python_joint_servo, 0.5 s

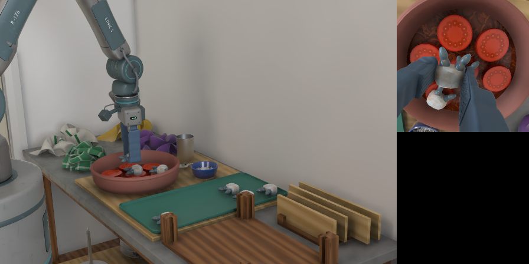R joints -27 31 122 6 25 21, 435 215 99, 1 6 -100, 0 100 6, 35. Torso joints 232. Base. Camera 49 -1374 622, 33 90 -28, 93 -36 -4
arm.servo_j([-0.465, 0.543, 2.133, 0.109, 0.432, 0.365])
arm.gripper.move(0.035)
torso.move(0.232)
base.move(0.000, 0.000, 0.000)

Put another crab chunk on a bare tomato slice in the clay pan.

arm.servo_j([-0.635, 0.567, 2.145, 0.127, 0.390, 0.517])
arm.gripper.move(0.034)
